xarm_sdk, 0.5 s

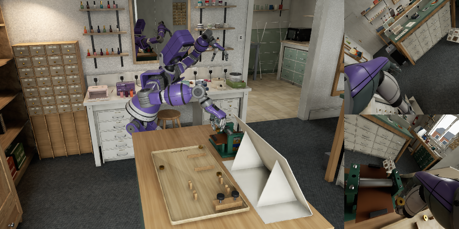R 526 -496 1004, -1 0 -100, 99 -16 -1, 9, tips 15 30 124, 16 63 126, 7 45 63, -10 42 56. L 402 380 1205, 0 0 -100, -94 -34 0, 96, tips 15 12 123, 21 -106 124, 4 -106 125, -13 -107 122. Base. Camera 679 -1718 1580, -29 88 -37, 95 30 -2
right.set_servo_cartesian([525.8, -495.9, 1004.1, -179.6, 0.0, 80.9])
right.set_gripper_position(79)
right.move_thumb(14.7, 30.1, 124.1)
right.move_index(15.6, 63.4, 125.5)
right.move_middle(6.7, 44.6, 63.3)
right.move_ring(-9.8, 42.4, 56.2)
left.set_servo_cartesian([402.2, 380.4, 1205.3, 179.9, 0.0, -70.1])
left.set_gripper_position(850)
left.move_thumb(15.1, 12.0, 123.1)
left.move_index(21.1, -105.7, 124.2)
left.move_middle(4.0, -106.2, 125.3)
left.move_ring(-12.5, -106.9, 121.6)
base.move(0.0, 0.0, 0.0)

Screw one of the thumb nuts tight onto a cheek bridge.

right.set_servo_cartesian([636.0, -467.0, 1020.4, -180.1, 0.1, 102.1])
right.set_gripper_position(0)
right.move_thumb(15.9, 41.5, 121.1)
right.move_index(17.1, 52.5, 122.4)
right.move_middle(6.7, 45.6, 62.3)
right.move_ring(-9.8, 43.4, 55.2)
left.set_servo_cartesian([402.3, 380.7, 1205.0, 179.9, 0.0, -70.1])
